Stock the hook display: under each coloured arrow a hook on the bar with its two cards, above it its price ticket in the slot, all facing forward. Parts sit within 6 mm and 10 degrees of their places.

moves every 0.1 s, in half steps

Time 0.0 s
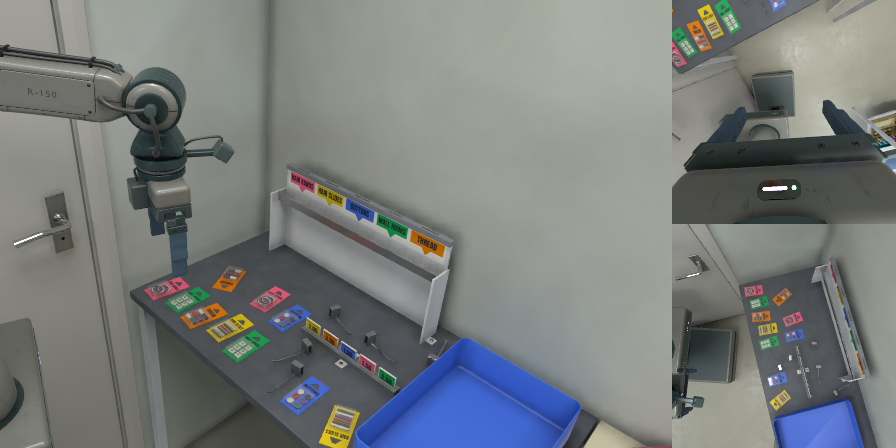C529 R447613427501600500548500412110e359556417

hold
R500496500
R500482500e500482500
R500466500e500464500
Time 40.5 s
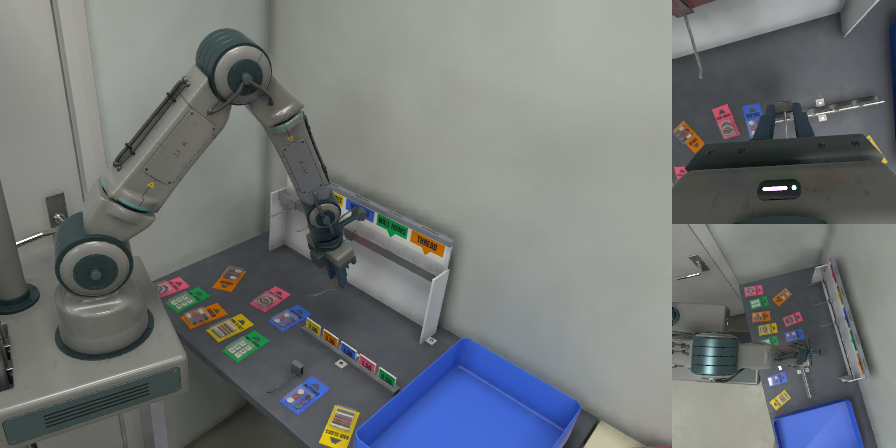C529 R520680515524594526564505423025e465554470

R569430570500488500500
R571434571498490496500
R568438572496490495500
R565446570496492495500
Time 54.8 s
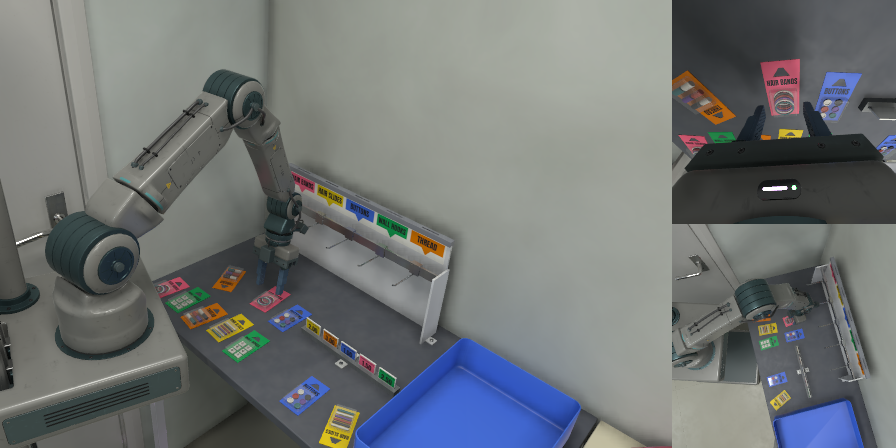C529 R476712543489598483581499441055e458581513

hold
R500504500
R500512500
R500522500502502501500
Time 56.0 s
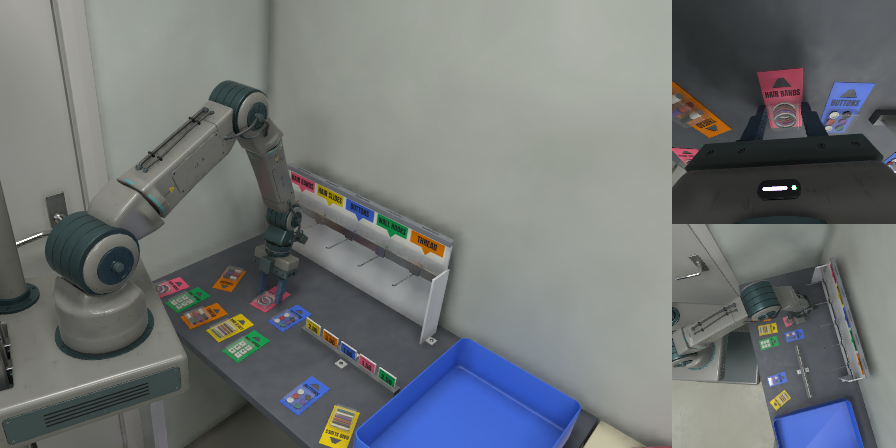C529 R477720543488598484580500441046e460587515

hold
R500500500500500500497
hold
hold
hold
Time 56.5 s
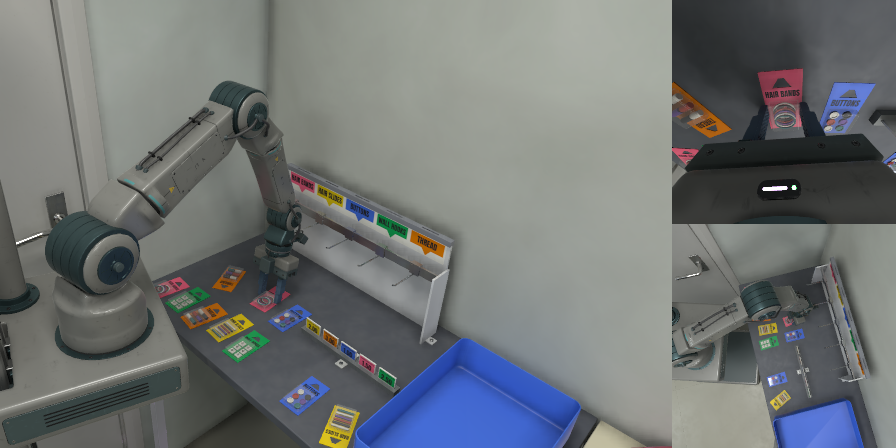C529 R477720543488598484580500441044e460587516

R500490500
R500474500
R499462502509502496500
R498454503523504491500
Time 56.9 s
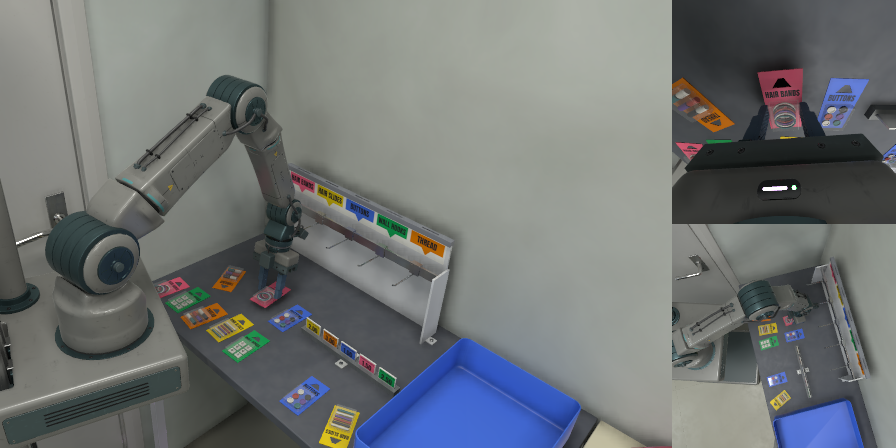C529 R476716543489599487580501440044e459582513

R493454507538504481500
R490460515555504473500
R486464526564504463500
R483460539565504454500
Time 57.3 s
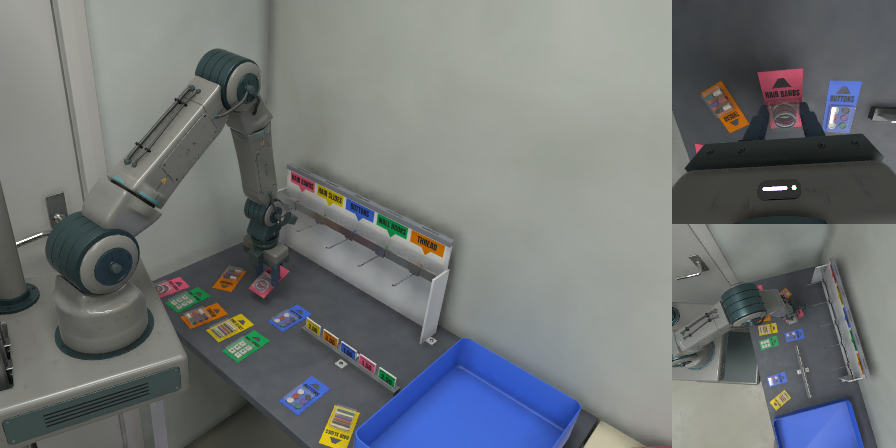C529 R475707547509597525579508439044e456568504

R476456553561506449500e439492532
R475452562559508445500
R477450566555510443500
R475448569555512440500
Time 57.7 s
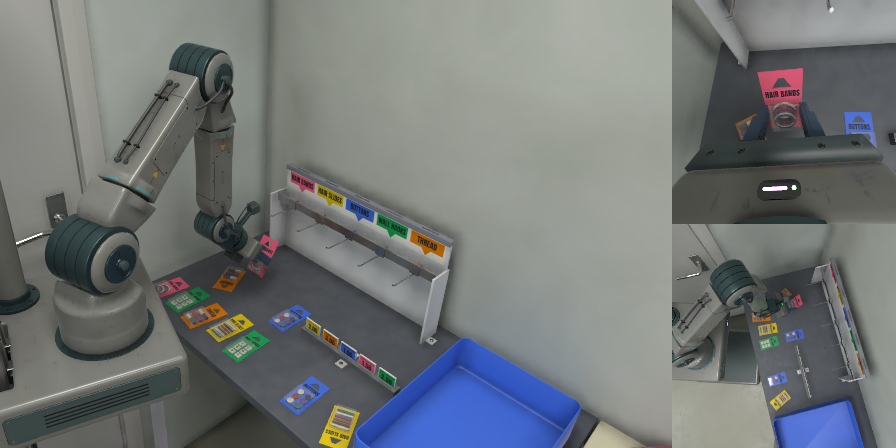C529 R468697559544566560578504438044e441570515

R479454570551514445500
R492462568545512455500
R506474558535508468500
R517488544523504479500
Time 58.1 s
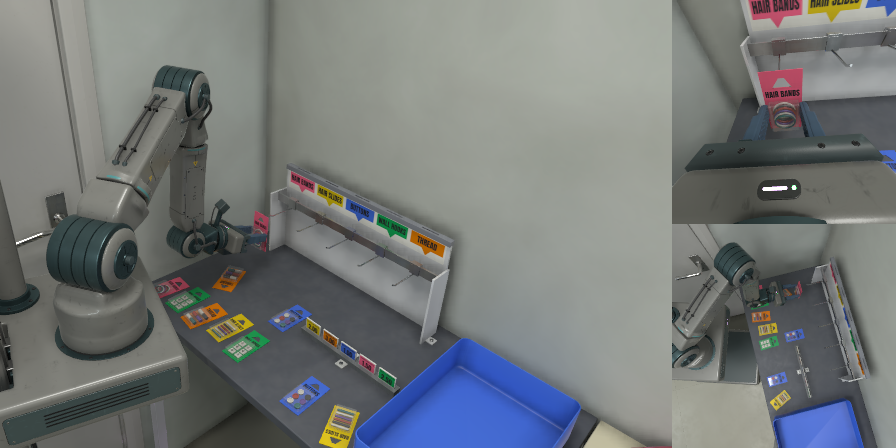C529 R466688573565526571574501432044e430586529

R518498528512502489500
hold
hold
hold
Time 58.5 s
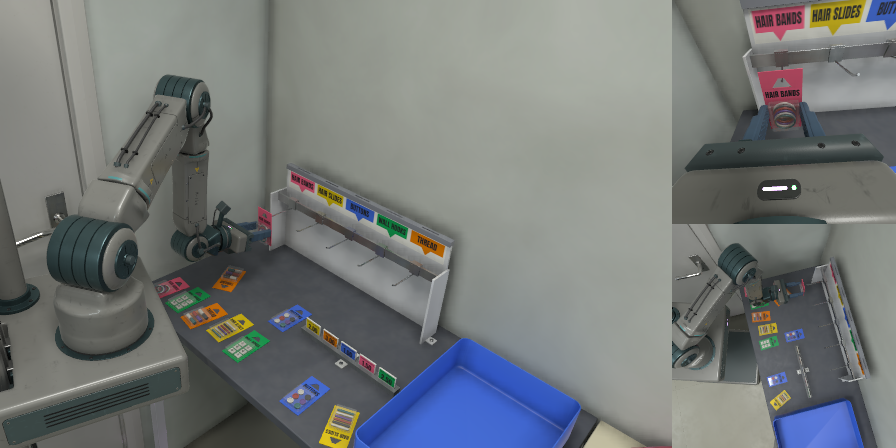C529 R468688576567519572573501432044e429589531

R510502506503500499500
R519504515
R522508521504500498500
R523510524505500496500
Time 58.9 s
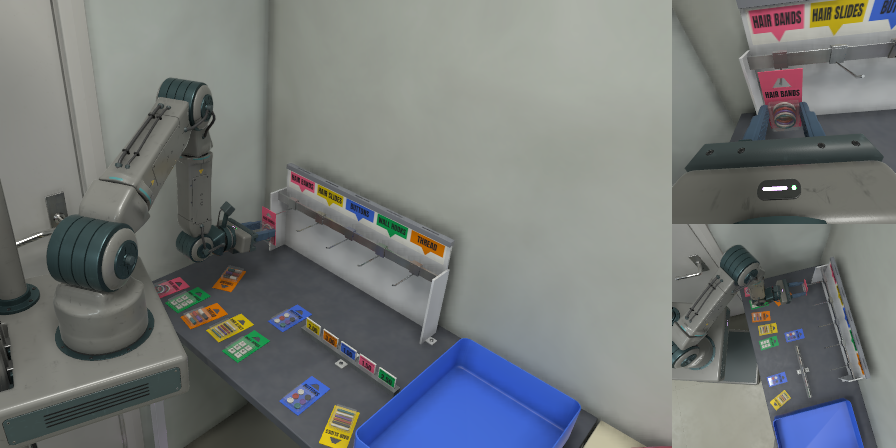C529 R471689579567517572573501431044e431592531

R526508526505500496500
R528506527505500496500
R529502528505500496500
R527502529503500495500
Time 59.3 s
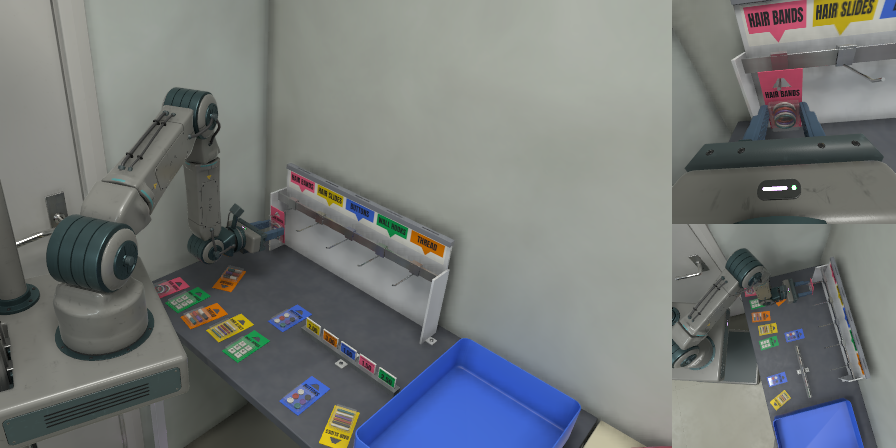C529 R477690585568512572573502431044e433597533

R521504523
R513508513
R507506504
hold
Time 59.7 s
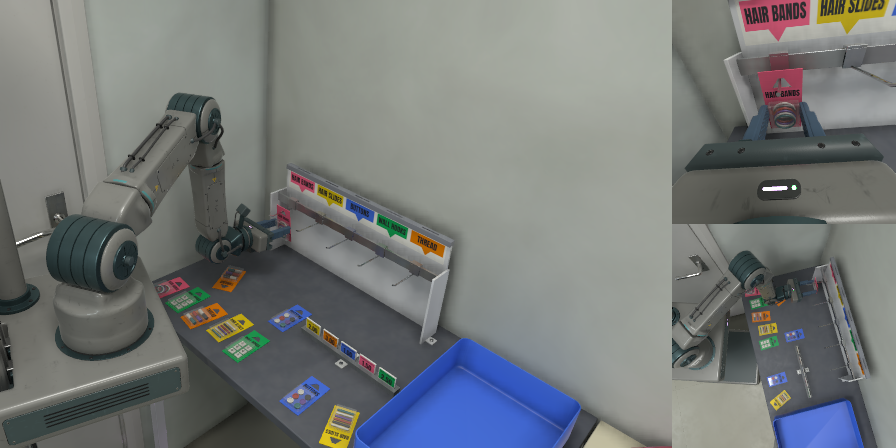C529 R481692589568510572573501431044e434599533

hold
R500498500502500501511
hold
hold
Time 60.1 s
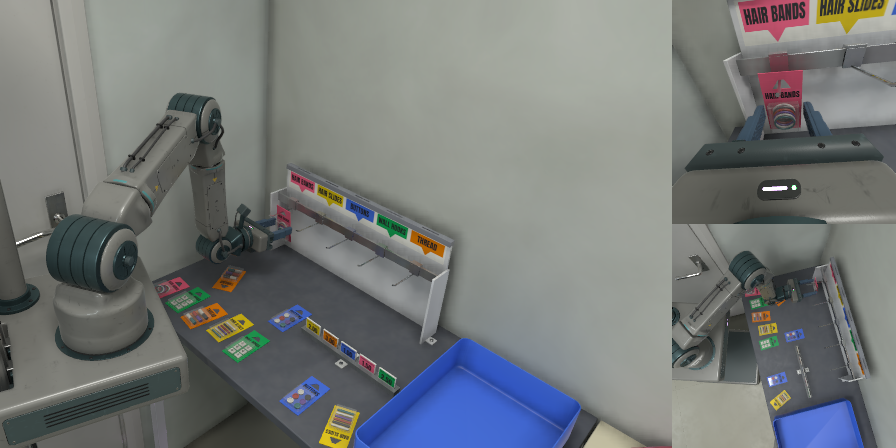C529 R481692589568510573573502431055e434599533

hold
R497500498
R485498486
R472498473497498501500
